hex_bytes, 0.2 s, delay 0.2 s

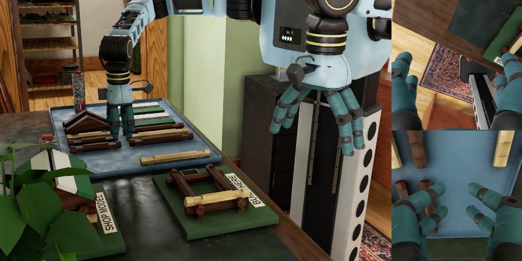R -194 450 1192, 1 100 -2, 33 -2 -94, 27, tips 19 -22 131, 19 22 131, -19 21 131, -19 -21 131. L 197 272 721, 0 100 0, -72 0 69, 112, tips 19 66 131, 19 -66 131, -19 -66 131, -19 66 131. Base. Camera 527, 0 35 94, 100 -1 0

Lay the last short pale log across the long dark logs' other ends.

6FF5C986B800800800C2E8008008008008008008008008008008008008008047FF800800800000800800800800800800800800800800800800800800800
